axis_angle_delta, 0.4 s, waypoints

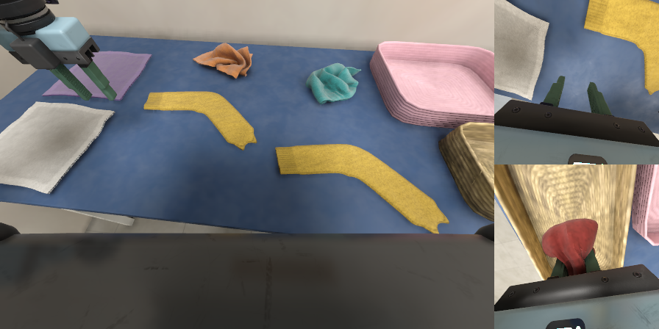R 369 -740 120, 1 -1 -100, 100 -9 1, 24. L 517 321 142, 0 0 -100, 0 -100 0, 44. Base. Head 0 61. Camera 214 0 376, 48 0 -88, 0 -100 0

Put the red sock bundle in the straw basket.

right position: -0.6 -1.2 -4.2; rotation: 0.62 -0.51 -0.60 0.1; gripper: 2.4
left position: 0.0 0.0 0.0
base: 0.0 0.0 0.0
